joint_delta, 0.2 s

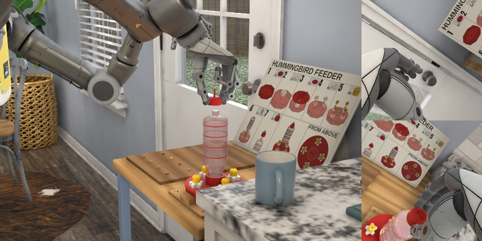R joints 111 89 -122 125 64 -38 61, 616 -354 250, 0 0 -100, 99 17 0, 24, tips 15 29 134, 25 70 136, 6 68 135, -11 47 60. L joints 54 1 0 105 -17 -111 -2, 698 212 312, 18 27 -95, -98 3 -18, 104, tips 9 10 133, 25 -112 135, 6 -113 135, -11 -113 131. Torso joints 726. Base. Camera 280 -1519 508, 21 95 -25, 98 -22 -1

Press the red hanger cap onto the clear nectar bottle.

R478495501497472511518485t501532488i498481494m500485493r500500500 B500500500
